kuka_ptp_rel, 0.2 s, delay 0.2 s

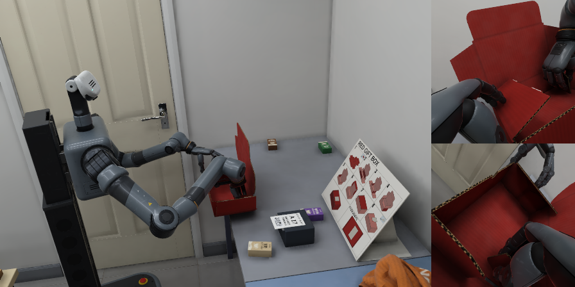R joints 30 46 -26 101 67 -77 -43, 591 -214 812, 14 -20 -97, 25 95 -17, 0, tips 18 36 123, 24 53 124, 6 50 123, -13 51 119. L joints 11 25 -28 119 28 -51 26, 564 32 861, 18 -48 -86, -88 32 -36, 88, tips 16 7 124, 28 -94 125, 6 -101 124, -17 -93 121. Torso joints 581. Base. Camera 74 -1518 1770, 28 86 -43, 93 -35 -8

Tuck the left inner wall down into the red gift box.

R: PTP_REL {A1 0.07, A2 -0.03, A3 -0.03, A4 -0.12, A5 0.02, A6 -0.01, A7 -0.04}
L: PTP_REL {A1 5.95, A2 1.59, A3 -0.87, A4 -4.73, A5 10.71, A6 -4.67, A7 -5.14}
L: GRIP(78.9)
